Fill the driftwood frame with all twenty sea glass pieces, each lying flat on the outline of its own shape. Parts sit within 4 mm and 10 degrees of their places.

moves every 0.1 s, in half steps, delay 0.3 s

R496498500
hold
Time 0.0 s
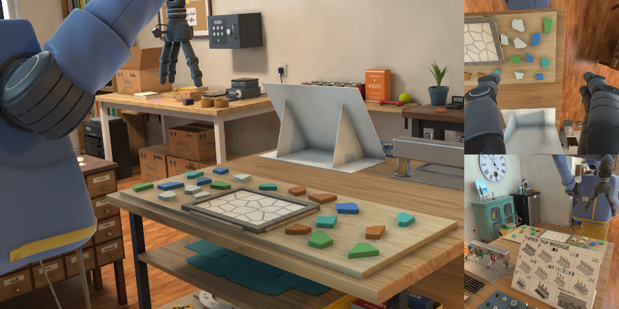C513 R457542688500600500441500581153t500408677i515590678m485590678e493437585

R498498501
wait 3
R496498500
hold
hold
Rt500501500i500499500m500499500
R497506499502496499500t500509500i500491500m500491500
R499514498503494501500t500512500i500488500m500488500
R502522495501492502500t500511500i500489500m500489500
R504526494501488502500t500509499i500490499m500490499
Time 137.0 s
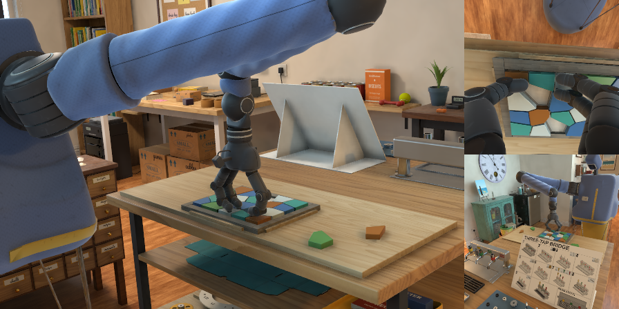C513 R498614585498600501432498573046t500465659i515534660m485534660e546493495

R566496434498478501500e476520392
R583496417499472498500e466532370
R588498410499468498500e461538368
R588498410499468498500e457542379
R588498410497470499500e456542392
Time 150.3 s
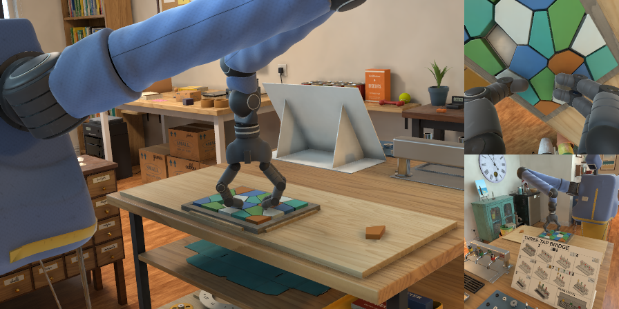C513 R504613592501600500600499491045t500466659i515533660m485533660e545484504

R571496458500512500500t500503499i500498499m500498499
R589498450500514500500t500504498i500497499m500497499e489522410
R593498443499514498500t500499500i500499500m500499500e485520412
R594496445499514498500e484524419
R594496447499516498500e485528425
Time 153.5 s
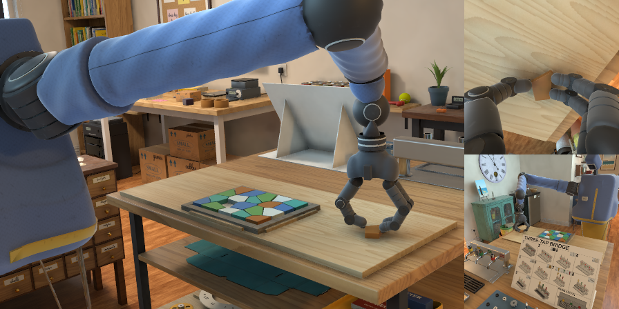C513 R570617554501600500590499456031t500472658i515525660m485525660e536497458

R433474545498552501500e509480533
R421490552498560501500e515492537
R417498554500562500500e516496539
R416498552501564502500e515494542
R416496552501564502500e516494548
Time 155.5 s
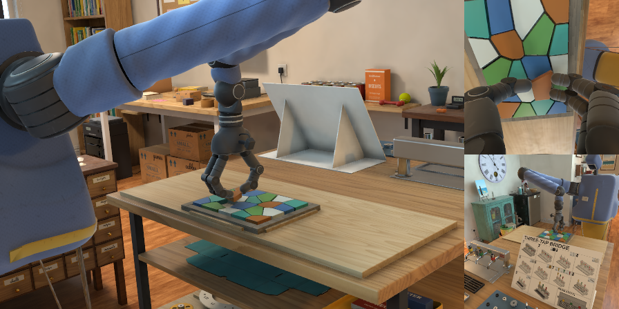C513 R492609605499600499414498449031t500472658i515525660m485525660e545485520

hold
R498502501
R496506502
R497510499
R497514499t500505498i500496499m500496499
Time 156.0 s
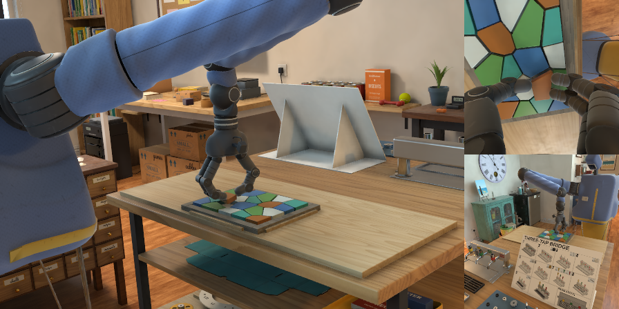C513 R490611606498600499411498454031t500472658i515525660m485525660e546486524

R497512499t500502499i500499499m500498499
R498506501t500499500i500501500m500501500
Rt500497500i500502500m500502500
R496496502i500503500m500503500
R496494502t500498500m500503500
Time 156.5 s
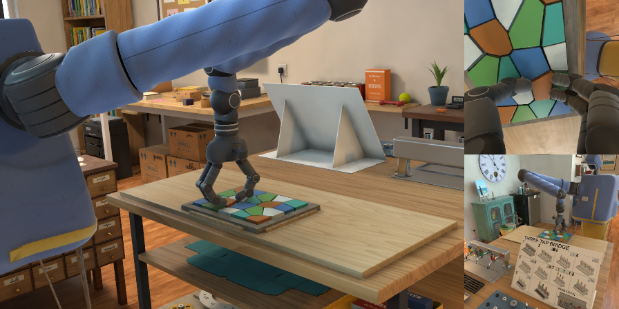C513 R490615606498600499411498454031t500472659i515525660m485525660e546489525

R497490499
R497478499
R498462501t500497500i500504500m500504500
R502446499t500492504i500510506m500510506
R510434498t500491506i500510506e488460464
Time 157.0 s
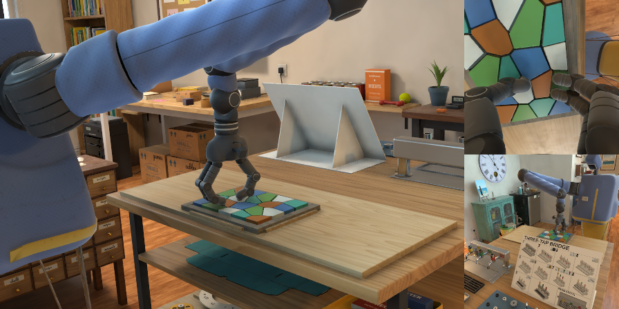C513 R490613606498600499411498454037t500469658i515528660m485528660e546488525

R517426494i500507505e484454457
R523420493t500497503e482454451
R529422491e472436449
R533426491499500498500e467434453
R532432492e477456456
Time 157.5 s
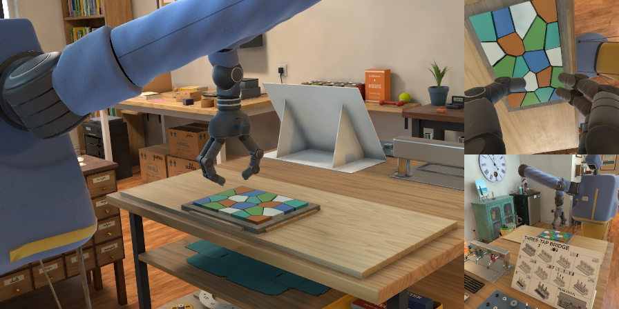C513 R493597605498600499411498454056t500460664i515538666m485538666e543478518

R527442492e486476460
R523454493e488482470
R518466496e484474479
R508480498e488480488
Re497494495
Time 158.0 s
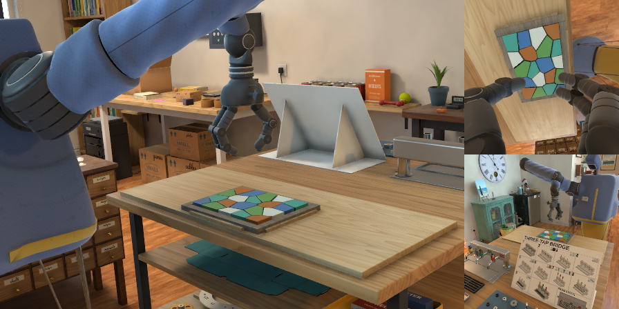C513 R502579603498600500411498454056t500460665i515538666m485538666e536464505

hold
hold
hold
hold
hold
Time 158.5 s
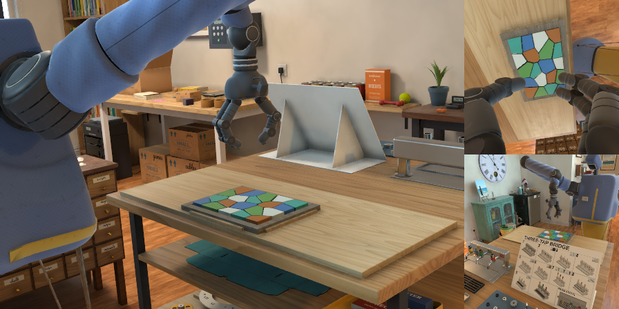C513 R504575602499600499411498454056t500460665i515538666m485538666e534460503

hold
hold
hold
hold
hold
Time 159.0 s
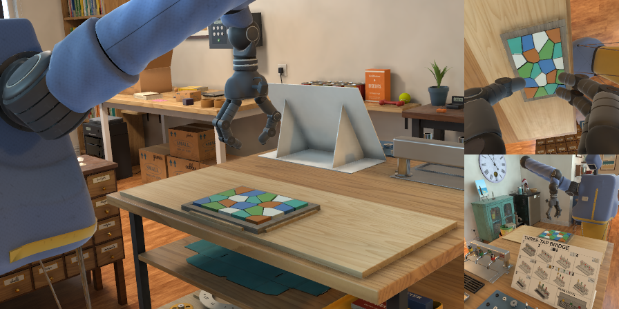C513 R504575602499600499411498454056t500460665i515538666m485538666e534460503

hold
hold
hold
hold
hold
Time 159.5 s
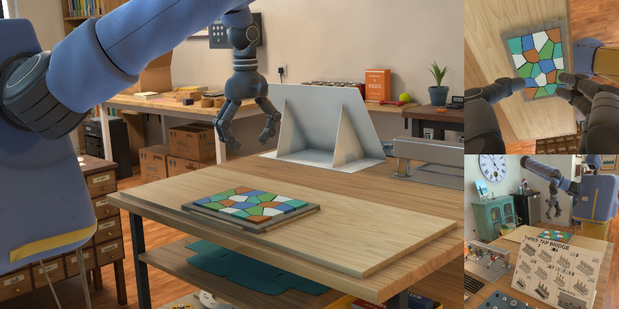C513 R504575602499600499411498454056t500460665i515538666m485538666e534460503

done
